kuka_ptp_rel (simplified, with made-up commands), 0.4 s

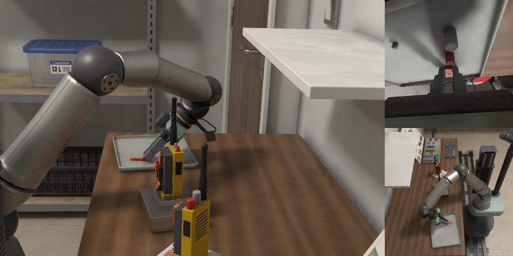R joints 86 32 40 88 8 96 45, 330 -325 21, 2 64 -76, -100 4 0, 13. Torso joints 236. Base. Camera -979 -330 527, 95 -8 -31, -7 -100 3

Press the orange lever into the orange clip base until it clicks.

PTP_REL {A1 -0.02, A2 -0.49, A3 0.03, A4 -0.51, A5 0.34, A6 0.85, A7 0.18}
GRIP(0.0)
